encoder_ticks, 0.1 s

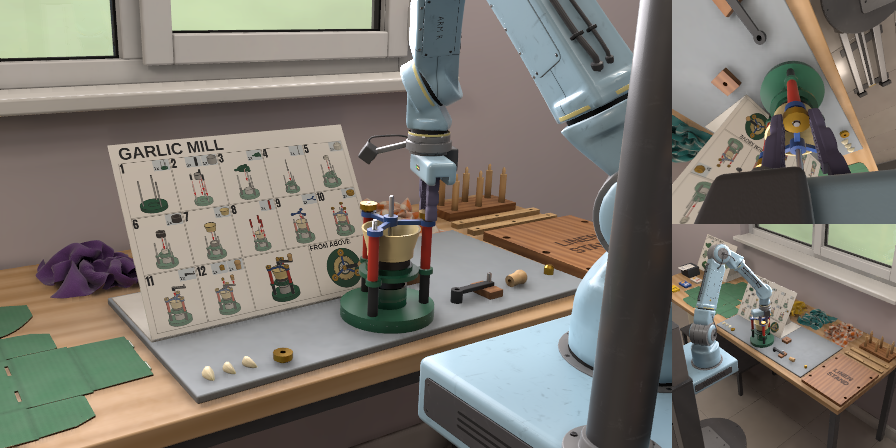R joints -32 32 -44 124 25 44 64, 464 -14 945, 0 0 -100, -92 39 0, 25. Torso joints 532. Base. Camera -412 693 1252, 81 -50 -29, -52 -85 1
1682,2408,1550,3461,2329,2544,2780,25,532,0,0,2048

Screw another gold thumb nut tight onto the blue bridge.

1660,2422,1513,3462,2356,2561,2867,16,532,0,0,2048
